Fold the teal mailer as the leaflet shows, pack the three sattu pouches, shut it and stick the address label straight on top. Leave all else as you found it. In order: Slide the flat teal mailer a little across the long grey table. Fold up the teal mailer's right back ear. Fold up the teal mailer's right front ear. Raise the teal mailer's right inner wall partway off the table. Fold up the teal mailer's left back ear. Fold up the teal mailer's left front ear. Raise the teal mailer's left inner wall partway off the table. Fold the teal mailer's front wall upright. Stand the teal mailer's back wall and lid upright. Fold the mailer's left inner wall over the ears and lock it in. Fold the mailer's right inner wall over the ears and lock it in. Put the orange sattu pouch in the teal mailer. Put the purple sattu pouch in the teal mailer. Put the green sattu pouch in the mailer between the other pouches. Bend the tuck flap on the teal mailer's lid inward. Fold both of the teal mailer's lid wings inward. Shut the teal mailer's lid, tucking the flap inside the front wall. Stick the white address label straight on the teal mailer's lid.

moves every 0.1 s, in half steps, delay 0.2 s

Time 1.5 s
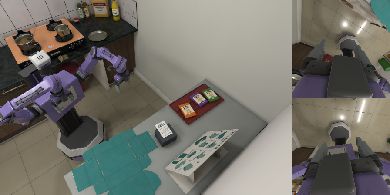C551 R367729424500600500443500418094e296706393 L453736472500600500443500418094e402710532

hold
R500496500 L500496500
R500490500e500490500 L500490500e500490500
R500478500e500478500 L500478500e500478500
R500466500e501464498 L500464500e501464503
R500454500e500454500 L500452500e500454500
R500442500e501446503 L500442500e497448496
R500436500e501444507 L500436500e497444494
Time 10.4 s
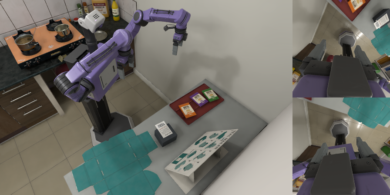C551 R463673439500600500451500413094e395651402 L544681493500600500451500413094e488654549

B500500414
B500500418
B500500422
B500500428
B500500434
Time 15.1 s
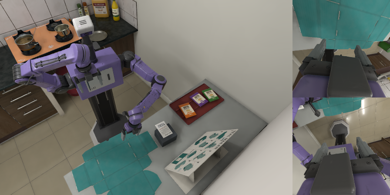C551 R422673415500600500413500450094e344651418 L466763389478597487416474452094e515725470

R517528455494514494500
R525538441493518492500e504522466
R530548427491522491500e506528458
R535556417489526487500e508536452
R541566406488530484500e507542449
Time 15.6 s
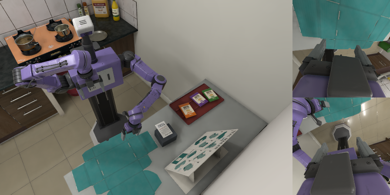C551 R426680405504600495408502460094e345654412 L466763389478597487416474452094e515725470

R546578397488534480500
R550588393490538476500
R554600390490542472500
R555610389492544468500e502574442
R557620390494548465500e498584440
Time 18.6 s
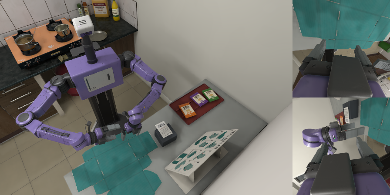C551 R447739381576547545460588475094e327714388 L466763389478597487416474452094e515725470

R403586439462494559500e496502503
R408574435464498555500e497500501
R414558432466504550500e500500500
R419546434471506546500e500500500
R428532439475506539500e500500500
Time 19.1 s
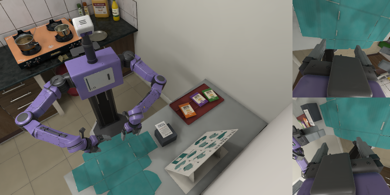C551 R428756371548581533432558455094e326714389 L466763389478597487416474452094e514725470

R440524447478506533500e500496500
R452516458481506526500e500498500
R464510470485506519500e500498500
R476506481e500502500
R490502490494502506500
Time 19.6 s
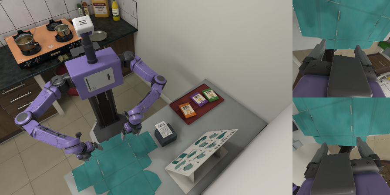C551 R414763359525596515417529452094e325714389 L466763389478597487416474452094e514725470

hold
hold
hold
R523532499500500500460 L491534479500500500460
R545568497500500500460 L481568458500500500460
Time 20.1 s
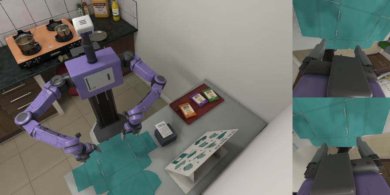C551 R412763357522597513416526452094e325714389 L466763389478597487416474452094e514725470

R562600494500498500460e556542484 L474600443500500500460e450546462
R561608492501498498460e557548487 L476606442500500500460e445550464
R551610498501500498460e549550492 L479612455498500499460e450554475
R537604504498500499485e539544498 L481606467498500499483e457546484
R520576506 L486576484
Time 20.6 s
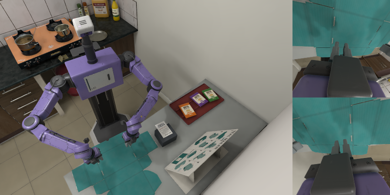C551 R422779356522597514417526451000e333720387 L462779380477597488416474452006e507731465

R510538503498500499500 L493538492
hold
L500502500
hold
R500504500 L500504500
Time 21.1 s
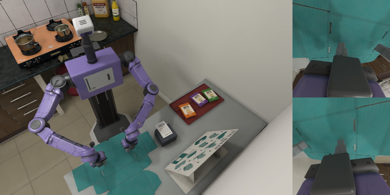C551 R426791357522597513416526452000e339726386 L460791377478597487416474452000e501737462

R495522497 L495522497
R491542495 L491540495
R491550495 L491550495
R492544498 L492542498e486522501
R485526508500496500500 L479526514499496502500
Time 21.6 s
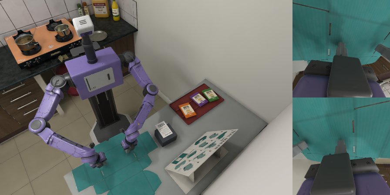C551 R425796356523597513417526451000e339727386 L459797376478597487416474452000e499739462

R470518518500490500500 L463518530499490502500
R456518527501486503500e460508511 L447518544502486501500
R448518534503484504500 L436520552504486502500
R444520536503484504500 L430520555504486502500e508520518
R448520538503484504500 L430520558505486503500e507520517
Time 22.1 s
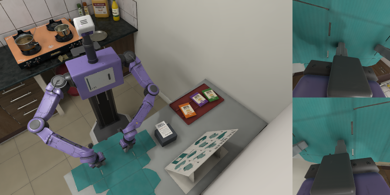C551 R421797359523596513420526446000e334728388 L454798381480596483420474447000e502740465

R452520538503486504500 L433520557505486503500e505520516
R457520538503486504500 L440520554505488503500e506516514
R466518530 L452520543504492505500
R477518522
R487518511504498502500
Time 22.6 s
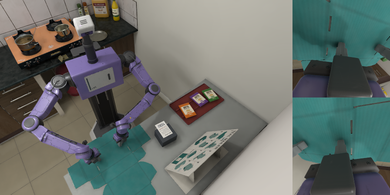C551 R413797365521597515425526439000e327727390 L445798390481597482425474439000e504742467

L488518510504500502500
hold
R494516508 L489518508504500502500
L488518510
R491520509 L487522511
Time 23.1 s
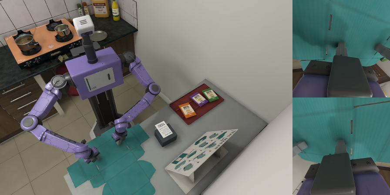C551 R412798366521597515426526438000e325727391 L443798391481596481426473439000e504742468

R490524510 L484524514
R489524512 L479526518
R487524516 L475526525
R484524517 L472526528
R483526518 L470526531
R483526518 L470526531
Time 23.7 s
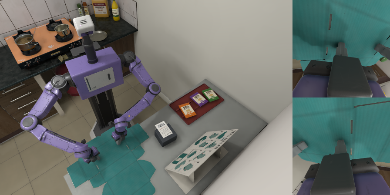C551 R412798366521597515427526437000e325727391 L442798392481596480426473438000e505742468

R483526518 L470528531e494518506
R484526517 Le493520505
L477526522
hold
hold
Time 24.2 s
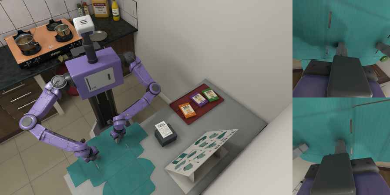C551 R411798368522597515427526437000e323726391 L440798395482596480426473438000e505743469

R489524512504500505500
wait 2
R489492508 L492530507
R489464499504500505540 L497534501
R493456462501502507540 L500534500
R504460412494504511540e542490481
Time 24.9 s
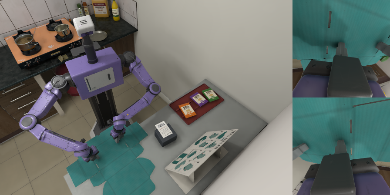C551 R410798368521597515427526437000e323726391 L440798396481596480426473438000e505743469

R510480379490504515520e562498477
R511488368489504517500e574502476
R509490369487504516500
R508496375487504516500
R507524393489504512500
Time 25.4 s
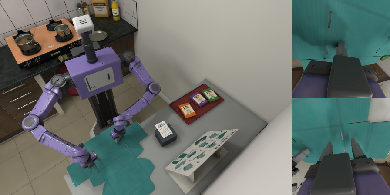C551 R410790352513598511424517438060e331724388 L440798396480596482426473438000e505743469

R508550416
R507562449
R504552475
R508532493
R511516501
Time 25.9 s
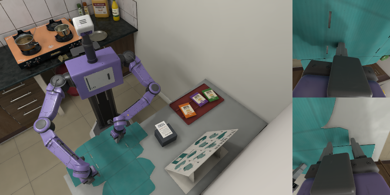C551 R411796332506600505421508439060e349726385 L440798396480596482426473438000e505743469

R517506507e501508503
R521504511
hold
hold
R512502507
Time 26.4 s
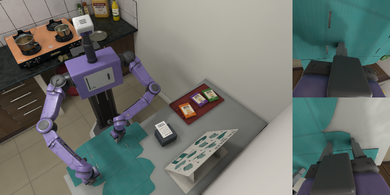C551 R413798332505600504421506439061e349727385 L440798396480596482426473438000e505743469

hold
hold
R512496507
R512488507
R516476508
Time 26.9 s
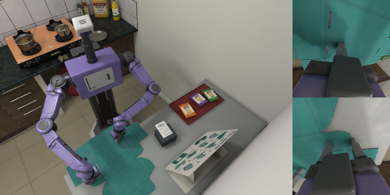C551 R413798332505600503421505439061e349727385 L440798396480596482426473438000e505743469

R518470509
R522462514
R527458517
R535456523
R543458530e505488498
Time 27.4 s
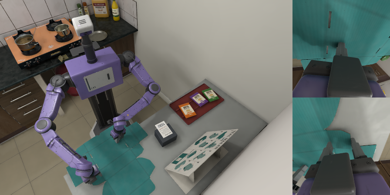C551 R414791333504600503421505439061e349723384 L440798396480596482426473438000e505743469

R554464538
R564472546
R570488551506498494500
R573506555509498491500
R568526550512498486500e521520502
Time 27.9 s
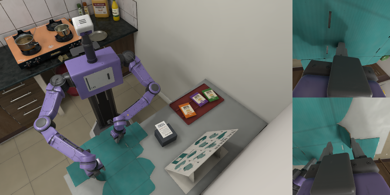C551 R423780340504600503421505439060e352719384 L440798396480596482426473438000e505743469

R561542544517498482500e516532504
R545556531518500480500e506540506
R530566520517500482500e501542507
R516570508512500486500
R515556506508500489500
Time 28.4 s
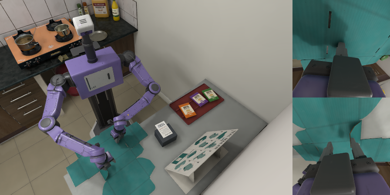C551 R437784351514598511423518439060e356724384 L440798396479596481426472438000e505743469

R508540502
R500524500504500497460
R469492506505500496460
R434468517507500490460
R393460522511500488480e366488510
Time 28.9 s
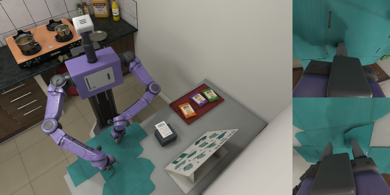C551 R438793353521597516424526441032e355728385 L440798396480596482426473438000e505743469

R369470521513500484500e354490522
R356486519515500485500e353494537
R355496518515500485500e361488548
R354506519515500485500e372486557
R355514518515500485500
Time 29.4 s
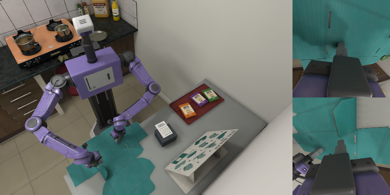C551 R414787358530593522427538443000e324726391 L440798396480596482426473438000e505743469

R355520518515498485500
R356524519515498485500
R361528519515498485500
R373538521514500487500
R413564526509500491500
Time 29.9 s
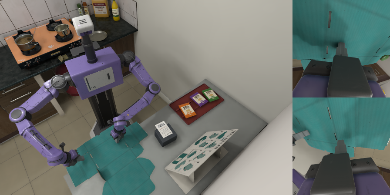C551 R386789363540587530432550446000e306721402 L440798396480596482426473438000e505743469

R454586530
R488574523503500499500
R499542511
hold
hold
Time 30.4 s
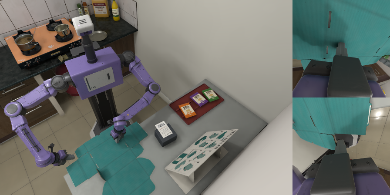C551 R369802370545582535436557449000e298719409 L440798396480596482426473438000e505743469

hold
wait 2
R501504494
R503506490
hold
R502506492
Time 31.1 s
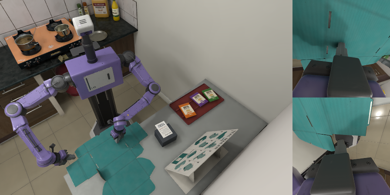C551 R369803370545582535435557450000e298719409 L440798396480596482426473438000e505743469

hold
hold
R513502505
R524496515
R526478516
R518458509
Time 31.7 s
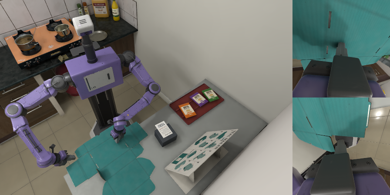C551 R370803370545582535435557450000e299720409 L440798396480596482426473438000e505743469

R519440508
R528434515
R542436527
R554444538
R564460546
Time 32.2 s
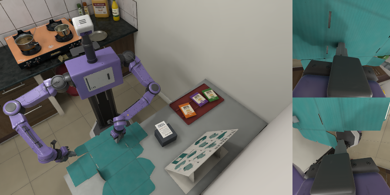C551 R374792374545582534435557450000e296716411 L440798396480596482426473438000e505743469

R571480549
R571506549
R569526548
R561538544e522526480
R553542537
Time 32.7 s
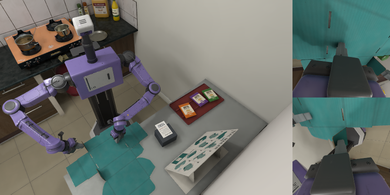C551 R387785384545582535435557449000e297716411 L440798396480596482426473438000e505743469

R535544523
R521542511
R507534499
R497518494
R473474474
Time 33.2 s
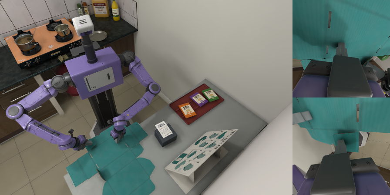C551 R397794391545582535435557449000e301722406 L440798396480596482426473438000e505743469

R447436451
R418430425
R402454412
R393488398
R396508388
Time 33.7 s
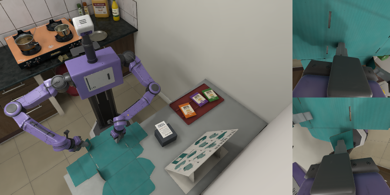C551 R390787386546582534435557449000e298717410 L440798396480596482426473438000e505743469

R400524381
R404532379
R409540377
R421548385e548542457
R457574411e556550455
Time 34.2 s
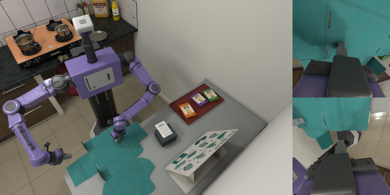C551 R365788361546582535436558450000e299718408 L440798396480596482426473438000e505743469

R496596444e557556460
R516582470
R515548485
hold
R502506496
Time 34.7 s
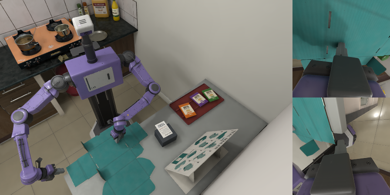C551 R358803346546582536436558450000e310727400 L440798396480596482426473438000e505743469

hold
R504504497
R513502505
R523496512
R523480512
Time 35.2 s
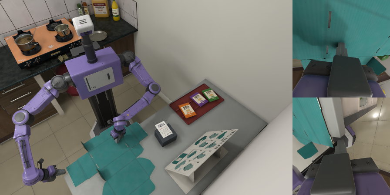C551 R359803346545582535435557449000e309727400 L440798396480596482426473438000e505743469

R515460506
R516438500
R525422500
R542410506
R553404515
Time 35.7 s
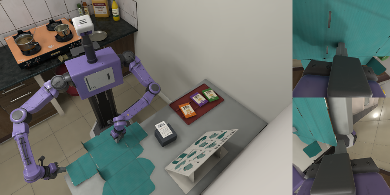C551 R362795349545582535435557450000e306723402 L440798396480596482426473438000e505743469

R567406527
R575412533
R588426543
R596440549e508498493
R604460555
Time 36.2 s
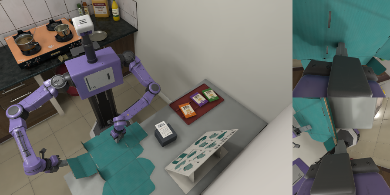C551 R373777353545582534435557449000e304718403 L440798396480596482426473438000e505743469

R608476560
R610496561
R601502556
R554474522
R503438486
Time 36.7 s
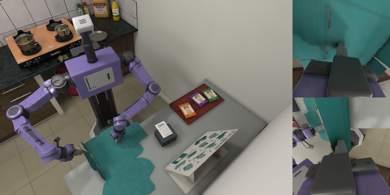C551 R394767366545582535435557449000e307718401 L440798396480596482426473438000e505743469

R494428465496500503500e508490493
R521450468493500510500
R565496480488500518500
R584534486483500523500
R570578488482500525500
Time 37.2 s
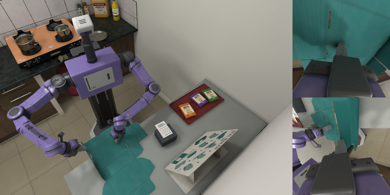C551 R401757366544584533434555448000e310717398 L440798396480596482426473438000e505743469

R542610484480500525500
R517634482480500525500e542538486
R507644483481500524500
R504648488487500516500
R503640490
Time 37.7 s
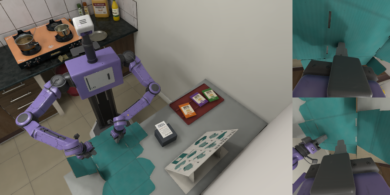C551 R413775363526595520425533442000e326723390 L440798396480596482426473438000e505743469

R499612493e511542506
R498576495e506530506
hold
R500516496
hold
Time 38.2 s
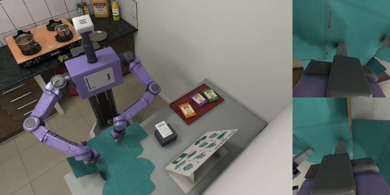C551 R414798363521596516424526441000e329729390 L440798396480596482426473438000e505743469

hold
R500526496 L503496499e501498498
R502534496 L514464496505500498540e509482496
R502536496 L550454486507502495540e514470494
L593462470510502490540e519464499
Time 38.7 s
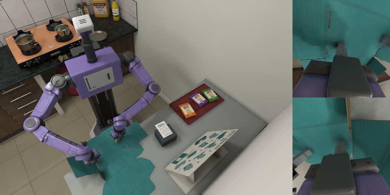C551 R414798363521596516424527441000e329730390 L440796396480597483426474438019e505742469

L624480459512504486500e517466498
L633488455515504485500e512468495
L634490458515504485500e506470492
L628496459513504484500e499476488
L608524463510504490500
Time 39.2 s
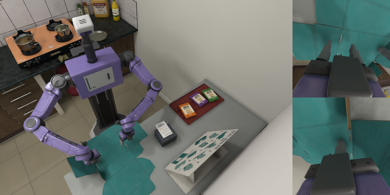C551 R414798363521596516424526441000e329730390 L463789389489599491422486438059e509735468

L585552468506502492500
L551564477
L520554484
L500536487
L492518485
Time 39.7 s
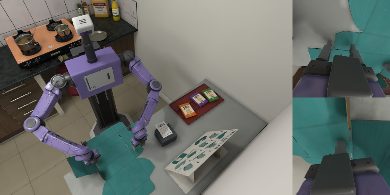C551 R414798363521596516424526441000e329730390 L480797384494600496421493439059e507735466

L487506482e485506490
L480504478
L485504481
hold
hold
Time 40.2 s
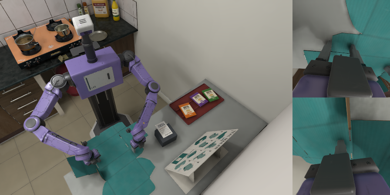C551 R414798363521597516424526441000e329730390 L478798383495600496421494439060e504736464

R502534496 L490504485
hold
hold
L489496487
L490486488
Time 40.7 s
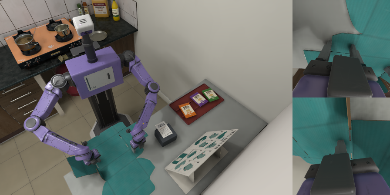C551 R414798363521597516423526441000e329730390 L478798382496600496421495439060e503736464

L489476487
L485468485
L481462481
L476458478e494486490
L468456471
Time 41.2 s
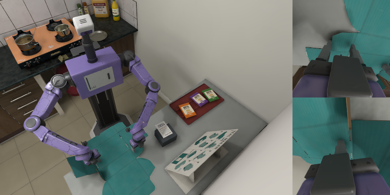C551 R414798363521597516424526441000e329730390 L477792382496600496421494439060e504733463

L460458465
L448462457
L440470447
L430486440496500507500e439490461
L428504439494500511500e436502463
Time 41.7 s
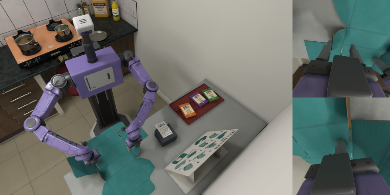C551 R414798363521597515424526441000e329730390 L470781376496600496421494439060e498727457

L432524441490500515500e445514475
L440544447488500518500e457522486
L453560457485500519500e476532498
L468572467485500519500e488542505
L484576478490500515500
